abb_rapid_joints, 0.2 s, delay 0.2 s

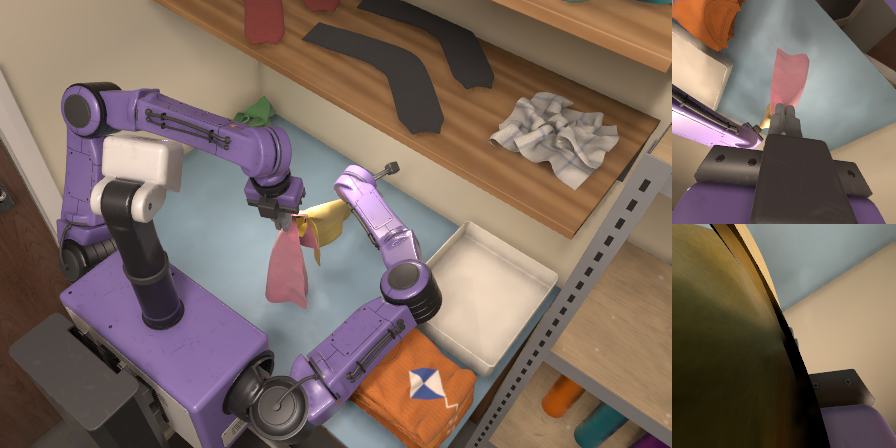R joints 109 17 66 80 -92 -53 -75, 680 7 138, 65 23 -72, 11 91 40, 4. L joints 152 17 79 100 -6 -106 -46, 329 -23 351, 17 -1 -98, -37 93 -8, 3. Torso joints 641. Base. Camera -196 -507 1189, 53 37 -76, 61 -79 4
T_ROB_R: MoveAbsJ [108.9,16.7,66.4,80.4,-91.6,-52.6,-74.6], vmax, fine, tool0;
T_ROB_R: g_MoveTo 4.0;
T_ROB_L: MoveAbsJ [152.4,16.9,79.3,100.4,-6.0,-106.5,-46.5], vmax, fine, tool0;
T_ROB_L: g_MoveTo 2.7;
Set_torso [641.1];
Set_base [0.0,0.0,0.0];

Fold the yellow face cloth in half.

T_ROB_R: MoveAbsJ [113.8,21.0,66.7,91.3,-91.9,-56.9,-67.4], vmax, fine, tool0;
T_ROB_R: g_MoveTo 2.5;
T_ROB_L: MoveAbsJ [152.6,16.9,79.3,100.3,-5.7,-106.6,-46.3], vmax, fine, tool0;
T_ROB_L: g_MoveTo 0.0;
